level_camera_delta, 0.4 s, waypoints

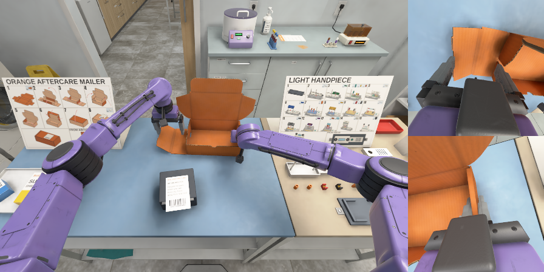R 156 598 524, 3 75 66, 100 0 -5, 13. L -145 562 526, 5 100 0, 100 -5 -6, 94. Base. Head 0 49. Camera 629, 0 75 66, 100 0 0

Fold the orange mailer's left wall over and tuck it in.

R498504501501500500495 L467536503499500494500
